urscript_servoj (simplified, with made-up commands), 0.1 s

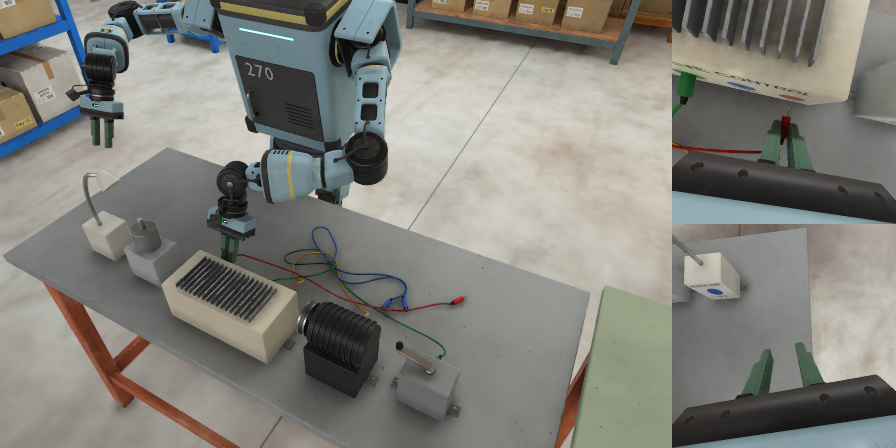R joints 44 83 -43 123 68 -65 31, 412 -400 177, 41 7 -91, 17 -99 0, 32. L joints 72 29 -81 92 48 -76 65, 523 130 60, 34 0 -94, 0 -100 0, 10. Torso joints 509. Base. Camera 1131 793 911, -65 -38 -66, -49 87 -1
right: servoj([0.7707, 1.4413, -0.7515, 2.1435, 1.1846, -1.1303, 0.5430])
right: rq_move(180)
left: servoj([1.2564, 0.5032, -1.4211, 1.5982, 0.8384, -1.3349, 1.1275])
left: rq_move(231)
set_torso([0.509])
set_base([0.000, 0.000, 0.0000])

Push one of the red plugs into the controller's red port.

right: servoj([0.7702, 1.4418, -0.7519, 2.1435, 1.1848, -1.1291, 0.5428])
left: servoj([1.2635, 0.4799, -1.4159, 1.5456, 0.8448, -1.3213, 1.0967])
left: rq_move(254)
